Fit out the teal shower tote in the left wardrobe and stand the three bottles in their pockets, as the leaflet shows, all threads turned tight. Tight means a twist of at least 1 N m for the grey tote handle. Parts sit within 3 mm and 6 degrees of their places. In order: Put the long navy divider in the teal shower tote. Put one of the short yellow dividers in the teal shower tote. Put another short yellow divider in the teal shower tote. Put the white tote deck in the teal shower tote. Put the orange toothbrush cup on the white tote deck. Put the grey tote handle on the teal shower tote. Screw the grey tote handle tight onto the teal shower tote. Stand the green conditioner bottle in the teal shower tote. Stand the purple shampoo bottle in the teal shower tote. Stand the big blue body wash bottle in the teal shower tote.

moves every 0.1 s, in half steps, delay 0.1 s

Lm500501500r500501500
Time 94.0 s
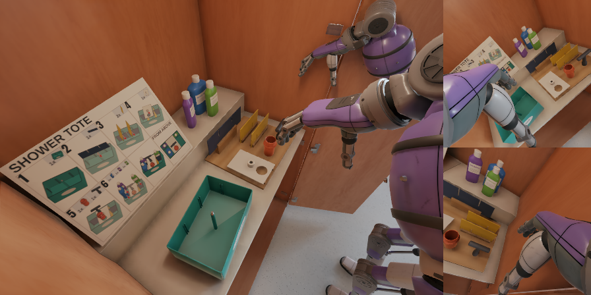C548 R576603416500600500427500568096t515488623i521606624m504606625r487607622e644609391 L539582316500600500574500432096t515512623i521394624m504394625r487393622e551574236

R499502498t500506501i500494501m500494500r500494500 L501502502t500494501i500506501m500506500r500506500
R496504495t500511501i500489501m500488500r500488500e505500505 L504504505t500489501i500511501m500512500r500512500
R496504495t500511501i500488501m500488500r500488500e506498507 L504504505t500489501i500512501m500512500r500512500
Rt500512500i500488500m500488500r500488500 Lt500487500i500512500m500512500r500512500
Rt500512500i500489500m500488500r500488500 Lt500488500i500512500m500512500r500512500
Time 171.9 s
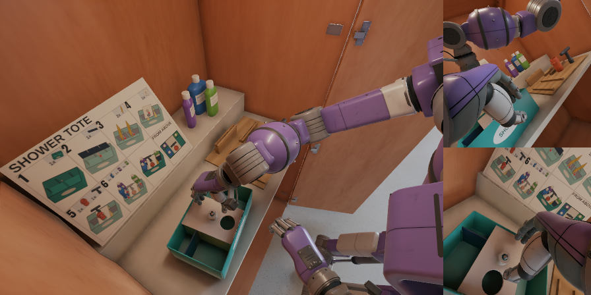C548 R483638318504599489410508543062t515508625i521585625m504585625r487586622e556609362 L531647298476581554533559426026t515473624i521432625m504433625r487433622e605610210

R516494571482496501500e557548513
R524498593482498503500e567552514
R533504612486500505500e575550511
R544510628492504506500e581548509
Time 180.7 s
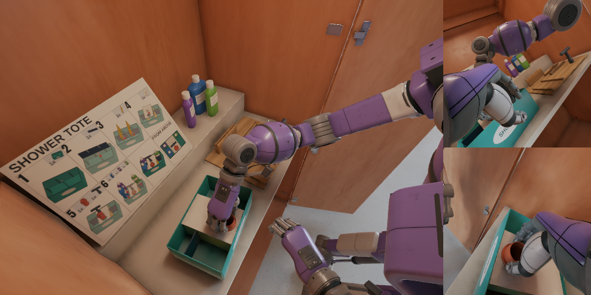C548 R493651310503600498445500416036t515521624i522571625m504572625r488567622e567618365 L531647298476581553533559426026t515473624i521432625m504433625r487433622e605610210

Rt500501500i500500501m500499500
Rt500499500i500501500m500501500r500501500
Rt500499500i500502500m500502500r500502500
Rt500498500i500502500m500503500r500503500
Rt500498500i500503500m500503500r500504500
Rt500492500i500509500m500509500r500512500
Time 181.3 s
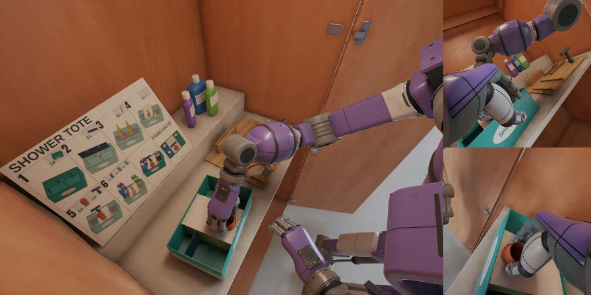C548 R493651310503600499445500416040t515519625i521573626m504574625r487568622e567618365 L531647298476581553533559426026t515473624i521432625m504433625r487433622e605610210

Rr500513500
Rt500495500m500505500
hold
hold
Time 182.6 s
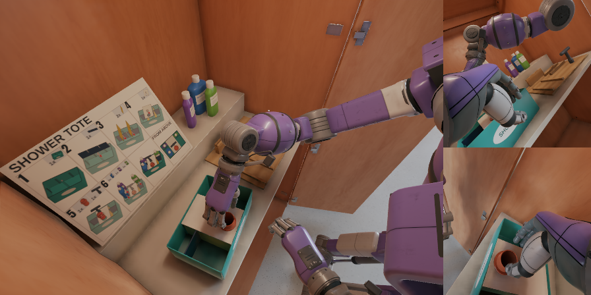C548 R493639311503600499445500416045t515518625i521577626m504578625r487576622e564615366 L531647298476581553533559426026t515473624i521432625m504433625r487433622e605610210

Rt500504500i500497500m500498500
Rt500499500i500499500m500498500
R498500508498504500500
R499498520494512500500m500499500e516512503
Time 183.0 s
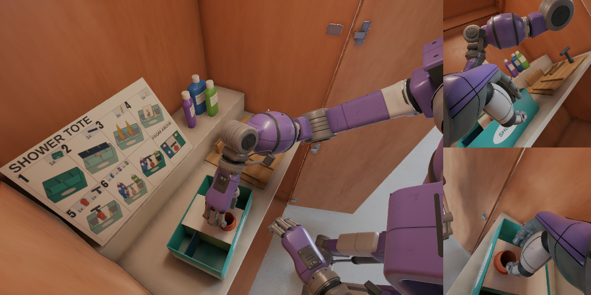C548 R493639311503600499445500416039t515521624i521574625m504576625r487575622e564615366 L531647298476581553533559426026t515473624i521432625m504433625r487433622e605610210

R498496536490520501500e528522504
R499496554488530501500e540530506
R503498578486540499500e553536507
R510502600484548499500e564540506
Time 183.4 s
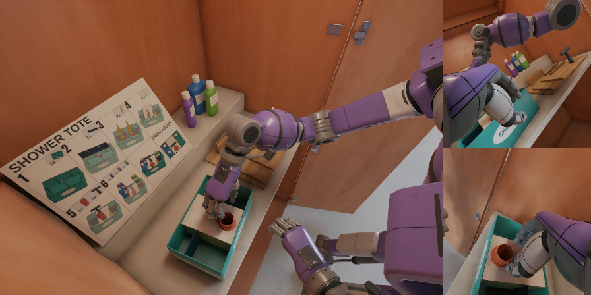C548 R493638319502600491432494427040t515519624i521574625m504575625r487575622e572620367 L531647298476581553533559426026t515473624i521432625m504433625r487433622e605610210

R518510623484556499500e579542507
R533518646488562497500e589542507
R550522661492566494500e594538504
R571526674496570494500e602532504
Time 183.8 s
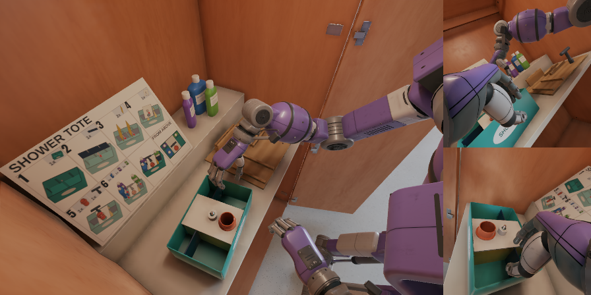C548 R498641345497598480409489461040t515519624i521574625m504575625r487575622e589629369 L531647298476581554533559426026t515473624i521432625m504433625r487433622e605610210

R589524675502570494500e604524502
R609524678506572492500e608518501
R620516663509566491500e600510500
R630508654513564491500e598502500
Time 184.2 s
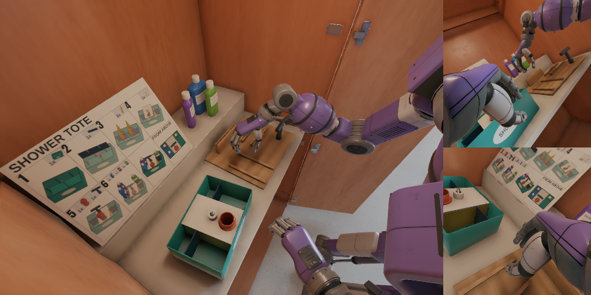C548 R514645376492598482400492503040t515519624i521574625m504575625r487575622e605632369 L531647298476581554533559426026t515473624i521432625m504433625r487433622e605610210

R626496633515556491500e586496499
R615490611515548491500
R599486586515538491500
R578486565514530493500
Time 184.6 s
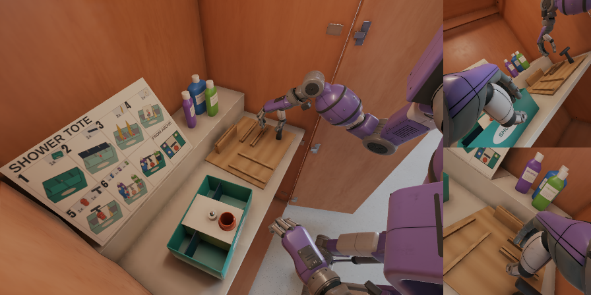C548 R539645404492600495409495542040t515519624i521574625m504575625r487575622e624632368 L531647298476581554533559426026t515473624i521432625m504433625r487433622e605610210

R553488541510520495500
R527494522506510498500
R510498507
hold
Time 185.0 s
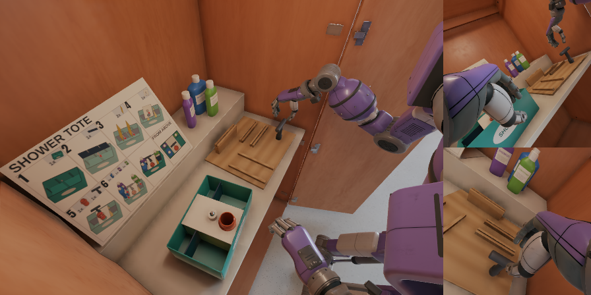C548 R552642415495600503417494556040t515519624i521574625m504575625r487575622e631630368 L531647298476581553533559426026t515473624i521432625m504433625r487433622e605610210

hold
hold
L498498500
L488490505504498504500
L474478508511492509500
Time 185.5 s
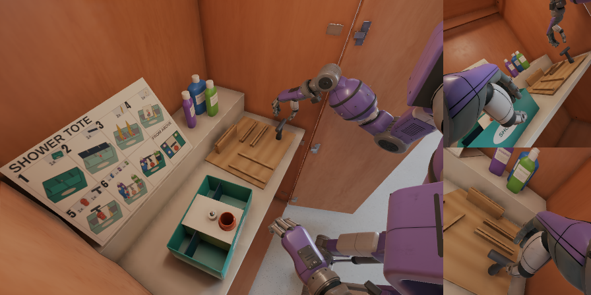C548 R552642415495600503417495555040t515519624i521574625m504575625r487575622e631630368 L530646299475580554533560427026t515473624i521432625m504433625r487433622e605610210

L461466510517488513500e486512501
L449454511519484517500e478516497
L434444510523478521500e472520500
L422436503527470520500e470524504
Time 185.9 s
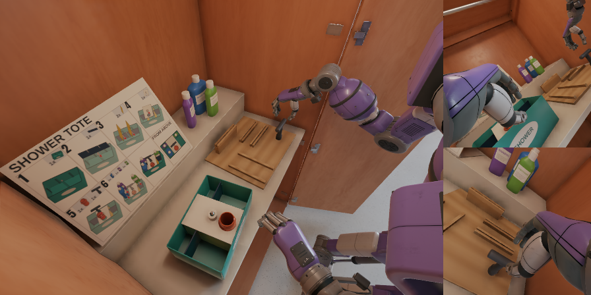C548 R552642415496600503417495555040t515519624i521574625m504575625r487575622e631630368 L519637301460569561533572439026t515473624i521432625m504433625r487433622e601613210

L411436493527464518500e466528508
L407442486523460515500e463532510
L402448476521456511500e457534513
L404462470516454503500e455534515
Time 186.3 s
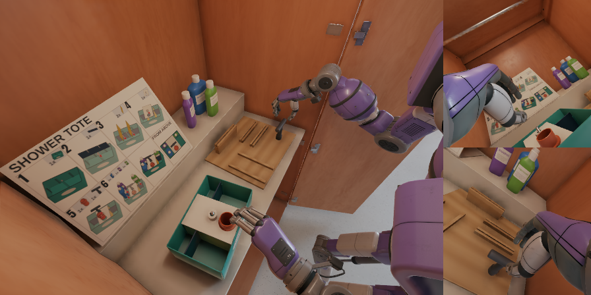C548 R552642415495600503417495555040t515519624i521574625m504575625r487575622e631630368 L502625299440555559537584460026t515473624i521432625m504433625r487433622e595618211

L410482465511454491500e453532517
L418504467503456480500e449530519
L428524472496462472500e447528517
L447542483490472465500e445526517
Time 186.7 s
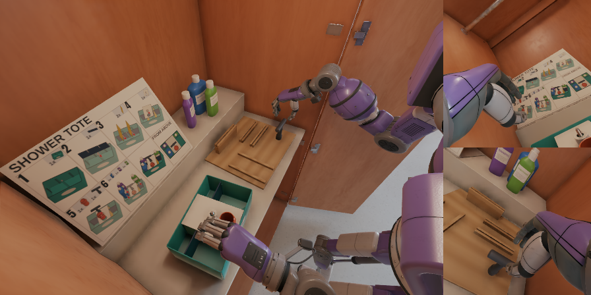C548 R552642415495600503417495555040t515519624i521574625m504575625r487575622e631630368 L482624291430559539556580480026t515473624i521432625m504433625r487432622e581625214

L464556494483484457500e443524516
L484560505479496453500e443520516
L500556506475502451500e447516515
L514548497475504453500e457510513
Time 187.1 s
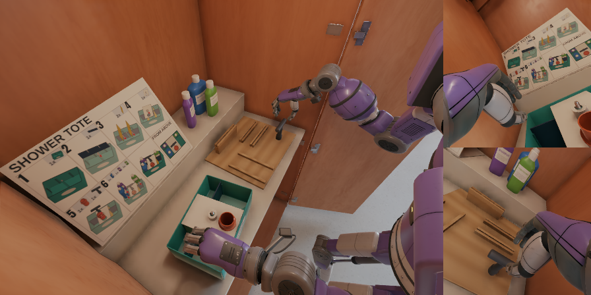C548 R552642415495600503417495555040t515519624i521574625m504575625r487575622e631630368 L478637291450583525579555474026t515473624i521432625m504433625r487432622e570629218

L524538493475506457500e463508512
L532530494476512461500e465508510
L536524496478516463500e467506510
L536518498480518469500e471504510
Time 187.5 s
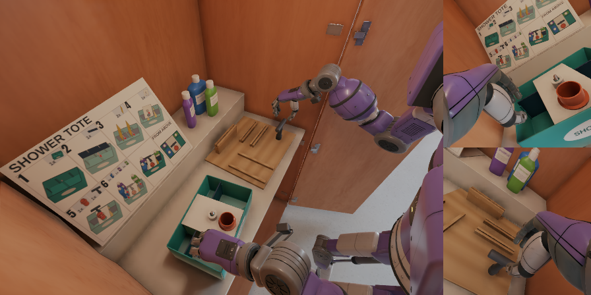C548 R552642415496600503417495555040t515519624i521574625m504575625r487575622e631630368 L485644289477597512588526461026t515473624i521432625m504433625r487432622e563631220

L534512498484516475500e477502509
L528508498489514481500e480502507
L520502499491512485500e484502505
L512502499e490500505
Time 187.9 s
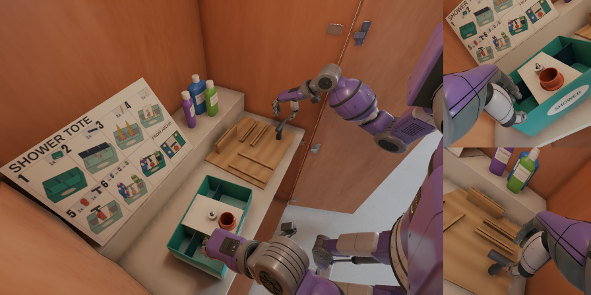C548 R552642415496600503417495555040t515519624i521574625m504575625r487575622e631630368 L491646288491599505586510451026t515473624i521432625m504433625r487432622e560631221

L506500500498504496500e496500502
Le498500500
L500500500500500500500
hold
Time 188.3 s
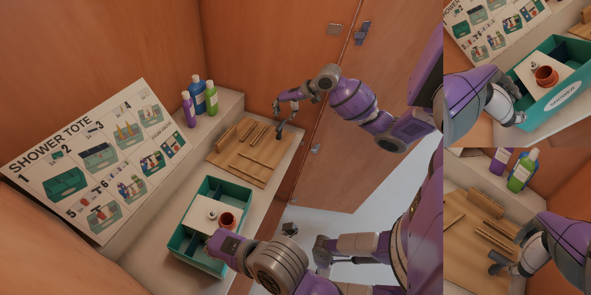C548 R552642415495600503417495555040t515519624i521574625m504575625r487575622e631630368 L492646288494600504585507448026t515473624i521432625m504433625r487432622e559631221

R498504500
R500524500
R500548500
R500558500
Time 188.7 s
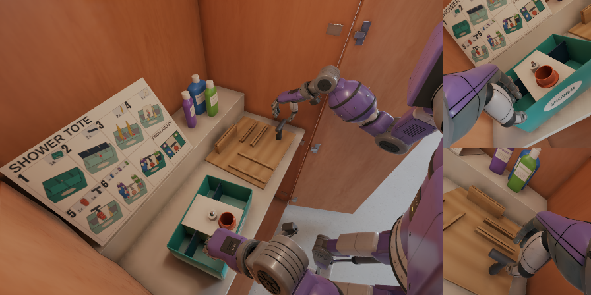C548 R552645415496600503417495555040t515519624i521574625m504575625r487575622e632631367 L492646288494600504585507448026t515473624i521432625m504433625r487432622e559631221

R500554500t500502500i500498500m500498500r500497500
R500534500t500504500i500496500m500495500r500495500
R500514500t500504500i500496500r500495500
R500504500t500504500i500496500m500495500r500495500
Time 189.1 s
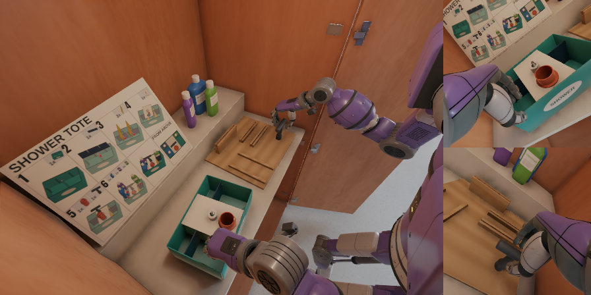C548 R552654415496600503417495555034t515522624i521571625m504571625r487571622e633632363 L492646288494600504585507448026t515473624i521432625m504433625r487432622e559631221

Rt500504500i500496500m500495500r500495500
R500502500i500496500m500495500r500495500
R500502500t500504500i500496500m500495500r500494500
Rt500504500i500496500m500495500r500494500
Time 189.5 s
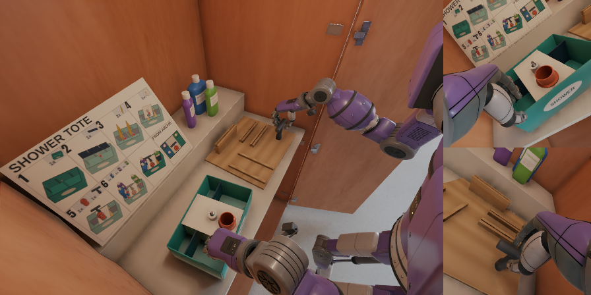C548 R552655415495600503417495555026t515526624i521567625m504566625r488566622e634632363 L492646288494600504585507448026t515473624i521432625m504433625r487432622e559631221

R500502500t500504500i500496500m500495500r500494500
R500502500t500504500i500496500m500495500r500494500
R500500500t500504500i500496500m500495500r500494500
R500490500t500499500i500496500m500500499r500499500
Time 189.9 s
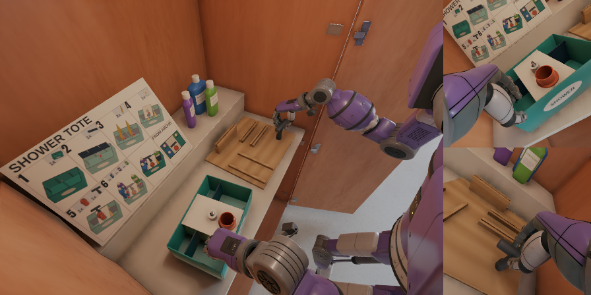C548 R552655415495600503417495555018t515529624i521562625m504560625r487559622e634632363 L492646288494600504585507448026t515473624i521432625m504433625r487432622e559631221

R500476500t500504499i500499499m500499499r500498499
R500460500t500513496i500495498m500498498r500498499
R500448500t501521493i500493497m500495498r500497499
R500446500t501521493i500490497m500494498
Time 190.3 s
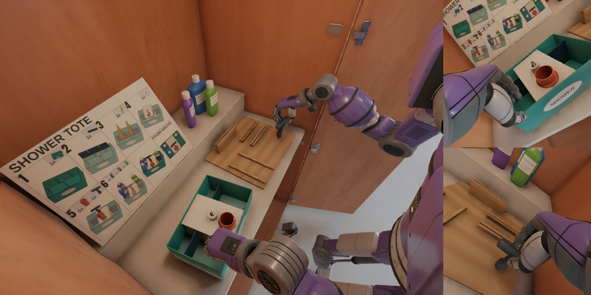C548 R552649415495600503417495555016t516530624i521561625m504560625r487557622e633631364 L492646288494600504585507448026t515473624i521432625m504433625r487432622e559631221

R500454500t501519494r501496499
R500470500
hold
Rt500518494
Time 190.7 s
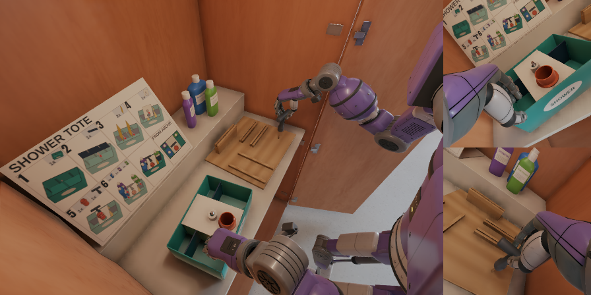C548 R552641415495600503417495555014t516531624i522561625m504559625r488556622e632630369 L492646288494600504585507448026t515473624i521432625m504433625r487432622e559631221

hold
R496498496 L500504500
R485490481 L500524498
R469482458 L500546498
R456472437500498500500 L500556498
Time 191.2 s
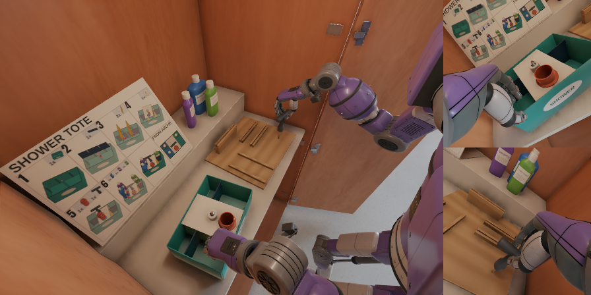C548 R551641413495600503417495555014t516531624i522561625m504559625r488556622e631630369 L492648288494600504585507448026t515473624i521432625m504433625r487432622e560631221

R445466423e441512494 L500550500t500496500i500502500m500502500r500503500
R441462415500496500500e429512492 L500532500t500494500i500504500m500504500r500505500
R439462414 L500514500m500504500r500505500
R439462414500496498500 L500504500t500495500i500504500m500504500r500505500
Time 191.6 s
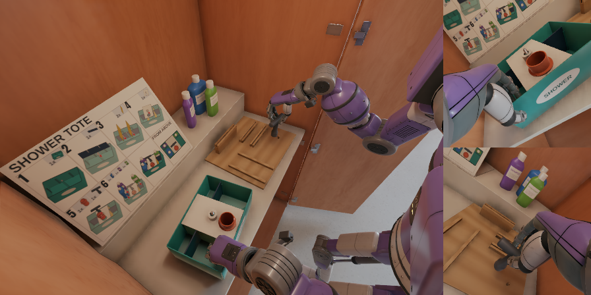C548 R540634399495600503416494554014t516531624i522561625m504559625r488556622e620632368 L492658288494600504585507448022t515471624i521434625m504434625r487435622e565631220

R439462414 L500502500t500496500i500504500m500504500r500505500
R438468412500498500500t499518494 L500502500t500496500i500504500m500504500r500505500
R438472410500496500500 L500502500t500496500i500504500m500505500r500505500
R438478410e426486499 L500504500t500496500i500504500m500505500r500505500
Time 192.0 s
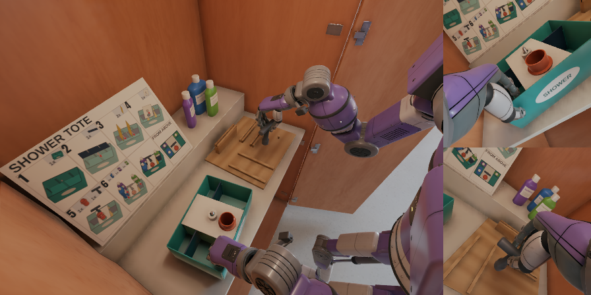C548 R526626379496600504415495553014t516531624i522561625m504559625r488556622e599633365 L492658288494600504585507448010t515465624i521439625m504440625r487442622e565631220

R436484410500496500500e431474520 Lt500496500i500504500m500505500r500506500
R434492410e434468528 L500502500t500496500i500505500m500505500r500505500
R436498410498496500500e431464522 L500502500t500501500i500505500m500505500
R436500408498496500500e427460515 Lt500501500i500505500m500504500
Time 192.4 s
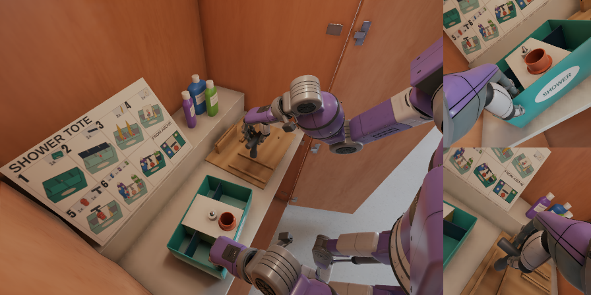C548 R515624363496600504414494551014t516531624i522561625m504559625r488556622e588629368 L492659288494600504585507448002t515462625i521444625m504445625r487448622e565631220

R436500406e422454509 Lt500497499i500501500m500500499r500502500
R436500408500496500500e422452497 Lt500490497i500503498m500501499
R436500408e426462470 Lt501485495i500506497m500502498
R436502410t498518494e435476446 Lt501484494i499508496m500504498r501502500
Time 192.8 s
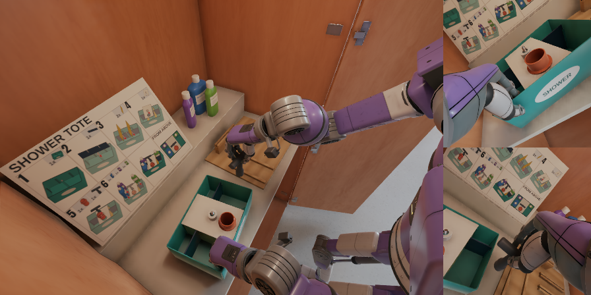C548 R500624342496600505413494549014t516531624i522561625m504559625r488556622e568618368 L492659288494600504585507448000t515461624i521446625m504447625r487450622e565631220

R436500408498496500500e438476436 Lt501485495r501504498
R438498410e437462450 Li499508497
R441498415e438446466
R454504435500498502500e451450479
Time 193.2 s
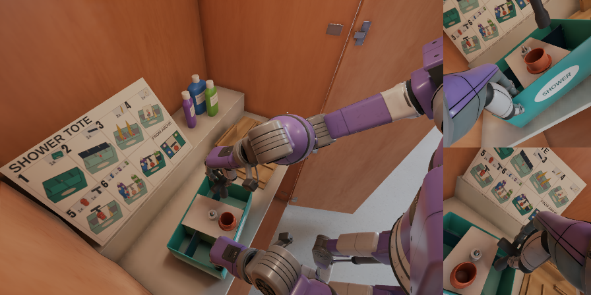C548 R488624325497600505412495548014t516531624i521561625m504559625r488556622e558613358 L492659288494600504585507448000t515460624i520446625m504448625r487450622e565631220

R469508456e469464490
R485508477498498500500e486482497
hold
hold
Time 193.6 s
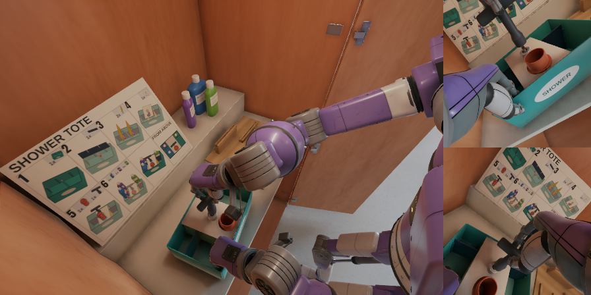C548 R481625315497600505412495547014t516531624i521561625m504559625r488557622e550605355 L492659288494600504585507448000t515460624i520446625m504448625r487450622e565631220

hold
R498502502t498518494m501494497
R496504504e497492510
R496506504e495488514
